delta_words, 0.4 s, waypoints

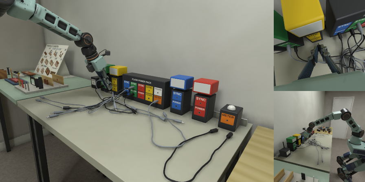R -158 247 971, 34 88 34, 72 0 -70, 13. Base. Camera 312, 0 27 96, 100 -2 0

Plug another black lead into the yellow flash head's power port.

R right 2 down 11 away 7 ccw 2 close 13 B500500500
